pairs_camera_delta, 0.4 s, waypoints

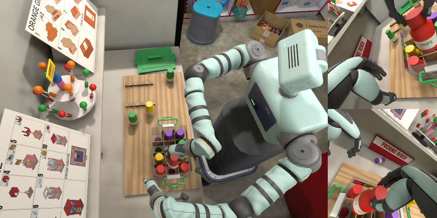R 41 201 862, -6 55 83, -95 -29 13, 29, tips 12 18 104, 17 59 105, 3 61 106. L -41 320 839, -1 44 90, 62 71 -34, 40, tips 12 -13 105, 18 -65 106, 4 -66 105. Base. Camera 1109, 1 -44 -90

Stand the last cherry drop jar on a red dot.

R: position x=+2 y=+17 z=-4 rotation rx=-0.3 ry=+0.6 rz=+1.6 grip=-14 thumb thumb_x=+2 thumb_y=+11 thumb_z=-2 index index_x=+0 index_y=-5 index_z=-1 middle middle_x=+0 middle_y=-6 middle_z=-2 | L: position x=+0 y=-1 z=+0 rotation rx=-0.1 ry=+0.0 rz=+0.0 grip=+1 thumb thumb_x=+0 thumb_y=+1 thumb_z=+0 index index_x=+0 index_y=+0 index_z=+0 middle middle_x=+0 middle_y=+0 middle_z=+0 | base forward=+0 left=+0 turn_left=+0.0
